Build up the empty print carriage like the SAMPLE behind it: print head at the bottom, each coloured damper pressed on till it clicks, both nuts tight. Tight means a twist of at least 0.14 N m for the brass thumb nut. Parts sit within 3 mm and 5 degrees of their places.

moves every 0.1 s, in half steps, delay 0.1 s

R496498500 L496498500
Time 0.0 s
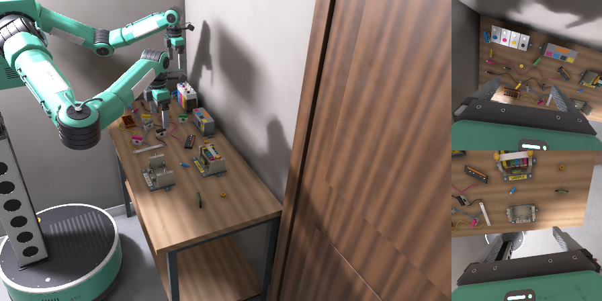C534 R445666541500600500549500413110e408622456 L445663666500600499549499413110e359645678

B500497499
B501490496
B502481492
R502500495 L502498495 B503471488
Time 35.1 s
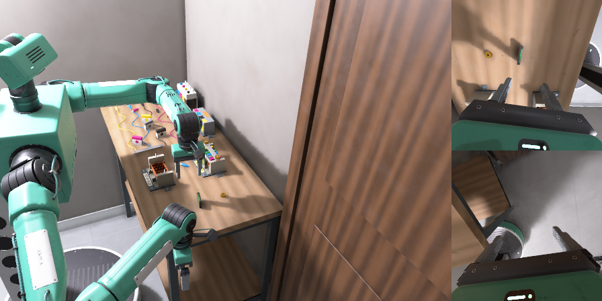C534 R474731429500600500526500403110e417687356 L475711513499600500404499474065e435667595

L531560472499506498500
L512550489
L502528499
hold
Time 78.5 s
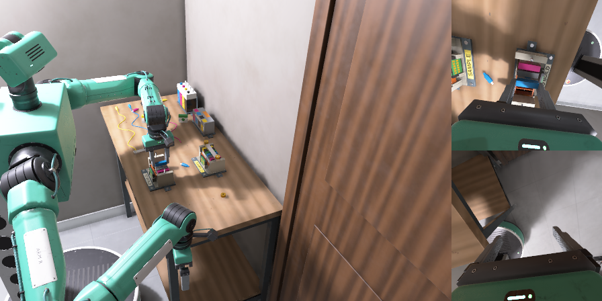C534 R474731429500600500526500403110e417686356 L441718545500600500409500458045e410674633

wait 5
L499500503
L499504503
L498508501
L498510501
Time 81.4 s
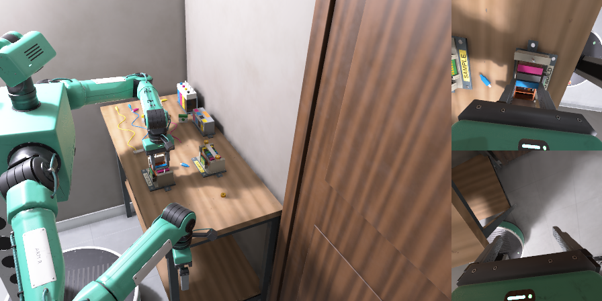C534 R474731429500600500526500403110e417687356 L441723546500600500409500458045e409677633

L498500501
hold
hold
hold
L498500501500500500513
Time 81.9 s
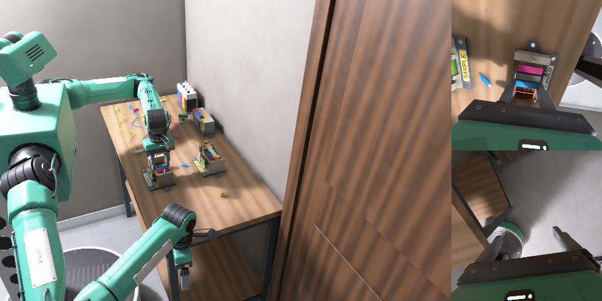C534 R474731429500600500526500403110e417686356 L441723546500600500409500458045e409677633

hold
hold
hold
hold
hold
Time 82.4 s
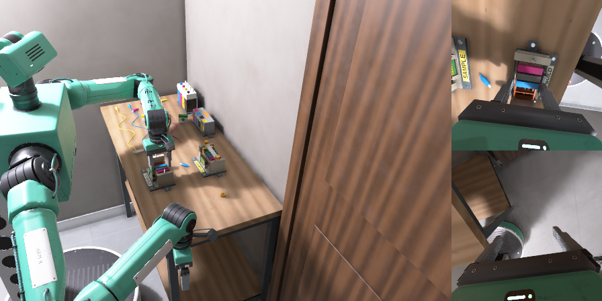C534 R474731429500600500526500403110e417686356 L441723546500600500409500458058e409677633

L498472501
L499446507
L502434529502502499500
L502442555500506500500
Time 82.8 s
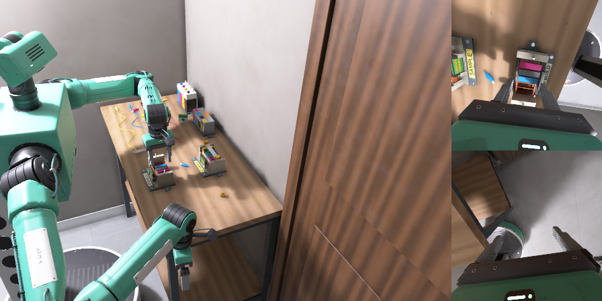C534 R474731429500600500526500403110e417686356 L441714548500600500409500458058e409672634

L504460580500510500500
L506480596500512500500
L510494608500512500500
L510498617500512500500
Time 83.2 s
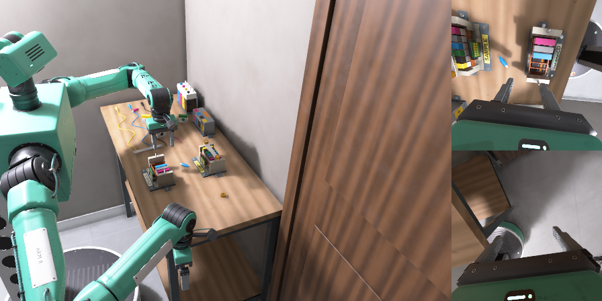C534 R474731429500600500526500403110e417686356 L443709566500600500406500466058e396669645

L509500624502514499500
L508500627502516499500e416488542
L507500625502516499500e423486534
L509498629502514499500e426486530
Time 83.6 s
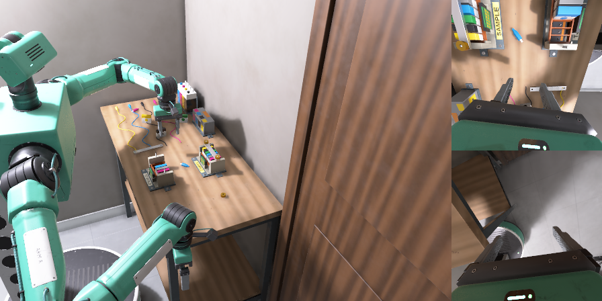C534 R474731429500600500526500403110e417686356 L446709592500600500403500476058e378667655

L509498629502514499500
L510498626500516500500
L510498626500516500500
L509500624503514501500
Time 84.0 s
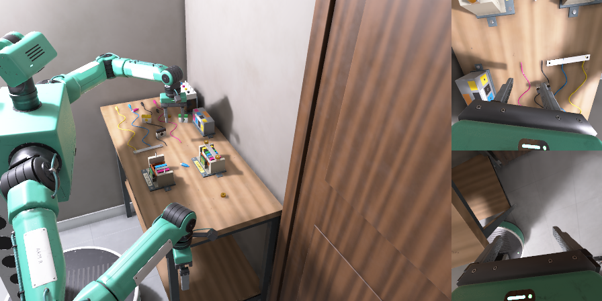C534 R474731429500600500526500403110e417687356 L449709618500600499401500487058e365665659

L509498624503514501500
L509498620502514499500
L509502611502514499500e486492503
L506508601502512499500
